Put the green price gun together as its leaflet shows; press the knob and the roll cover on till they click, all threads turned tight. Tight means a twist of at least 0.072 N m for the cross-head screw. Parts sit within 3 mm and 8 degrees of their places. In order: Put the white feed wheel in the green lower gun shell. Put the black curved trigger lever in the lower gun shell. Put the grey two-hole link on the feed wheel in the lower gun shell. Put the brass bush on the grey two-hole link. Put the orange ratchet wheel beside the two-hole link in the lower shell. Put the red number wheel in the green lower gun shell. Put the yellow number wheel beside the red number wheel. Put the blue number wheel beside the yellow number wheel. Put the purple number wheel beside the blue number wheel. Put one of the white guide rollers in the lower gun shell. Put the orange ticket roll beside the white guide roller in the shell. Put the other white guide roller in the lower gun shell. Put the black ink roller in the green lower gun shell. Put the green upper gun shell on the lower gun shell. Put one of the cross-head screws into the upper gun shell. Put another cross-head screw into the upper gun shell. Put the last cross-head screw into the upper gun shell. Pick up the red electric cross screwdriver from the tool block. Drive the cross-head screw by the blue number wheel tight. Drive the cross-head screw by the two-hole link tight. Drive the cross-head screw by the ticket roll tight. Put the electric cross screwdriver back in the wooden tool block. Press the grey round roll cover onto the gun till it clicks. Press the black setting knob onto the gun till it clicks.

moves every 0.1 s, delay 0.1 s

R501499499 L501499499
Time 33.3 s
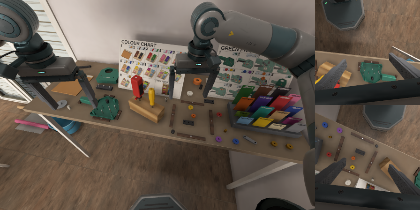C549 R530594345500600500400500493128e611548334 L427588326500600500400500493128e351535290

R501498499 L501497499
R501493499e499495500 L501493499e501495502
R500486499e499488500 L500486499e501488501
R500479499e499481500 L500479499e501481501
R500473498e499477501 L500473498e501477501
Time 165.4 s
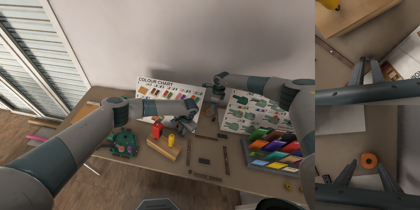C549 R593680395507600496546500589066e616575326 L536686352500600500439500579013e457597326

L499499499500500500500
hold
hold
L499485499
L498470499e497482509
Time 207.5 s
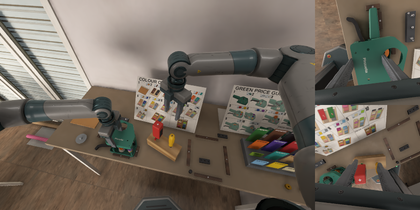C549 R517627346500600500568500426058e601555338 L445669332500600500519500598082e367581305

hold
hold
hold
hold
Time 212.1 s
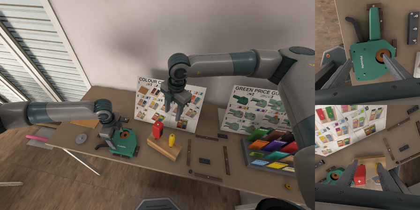C549 R517628346500600500568500426058e601555339 L442668340500600500512500599086e367579306

L477487566500476500460e510489513
L477496569500476500465
L476503569500476500500
L476511566501476501500
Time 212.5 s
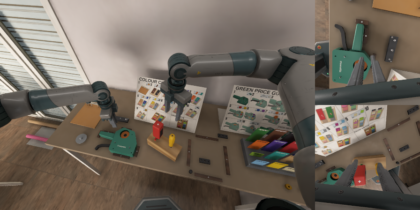C549 R517628346500600500568500426058e601555338 L434666363501600499484501599021e371576310

L477519562501477501500
L481526550501479501500
L485530537501483500500
L491528521502488501500
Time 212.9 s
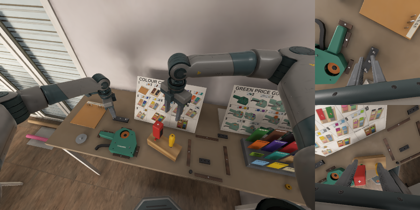C549 R517628346500600500568500426058e601555338 L427674381501600498460502592021e379581315

L495522510502492501500
L499514503e509506503
hold
hold
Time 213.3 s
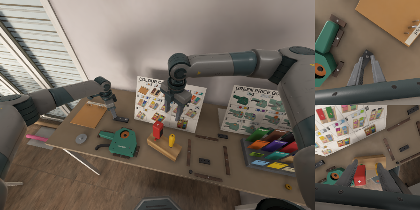C549 R517628346500600500568500426058e601555338 L425680384500600499454501589021e382584316

hold
hold
L499504497
L498508496
L497511496
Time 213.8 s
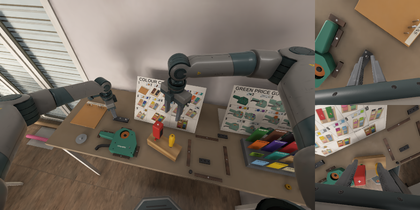C549 R517628346500600500568500426058e601555338 L425681384500600500454500589021e382585316

L498510498
L500507499
L501504499
hold
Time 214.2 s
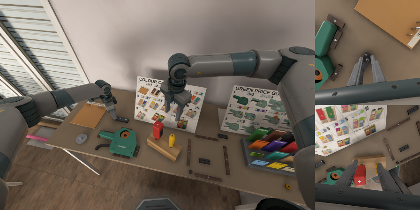C549 R517628346500600500568500426058e601555338 L425685383500600500454500589021e383586315

hold
L500499499500500500480
hold
hold
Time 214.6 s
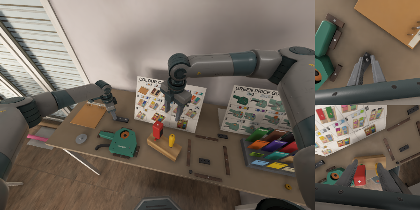C549 R517628346500600500568500426058e601555338 L425685383500600500454500589008e383586315

hold
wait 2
L501487499
L501474497
L502460490
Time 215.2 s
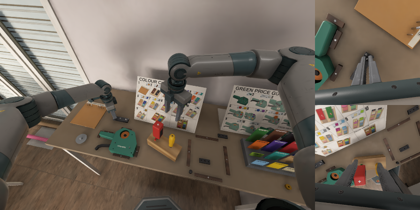C549 R517628346500600500568500426058e601555338 L425682383500600500454500589008e382585315

L504454479500499500500
L508456463500498500500e473477488
L511462446499497500500
L513473434499496500500
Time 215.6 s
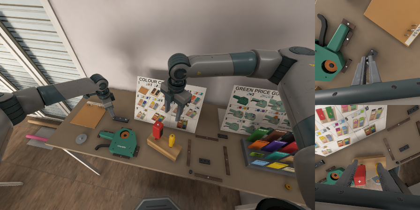C549 R517628346500600500568500426058e601555338 L427667373500600501452499588008e372577311

L514481428499496499500
L514490425499496500500
L514496424498496500500e479502478
L514504426498497500500e484506481
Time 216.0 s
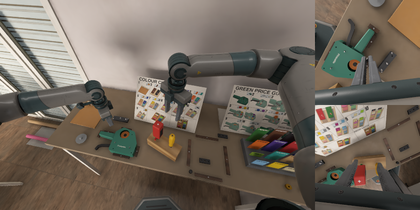C549 R517628346500600500568500426058e601555338 L432662350500600502448499586008e363576302

L512510430e488511482
L511518441e492515485
L508522455499499500500e496516489
L505523471
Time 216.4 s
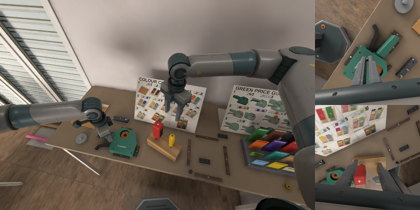C549 R517628346500600500568500426058e601555338 L435668329500600500447499585008e360580297

L503519484
L502512493
hold
hold
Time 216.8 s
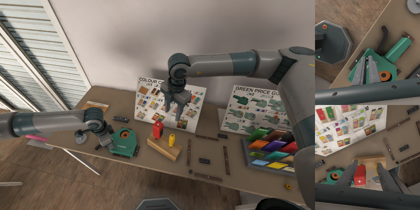C549 R517628346500600500568500426058e601555338 L436673325500600500446500584008e360583296

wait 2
L500500499
L500501499
L500503499
L501505499
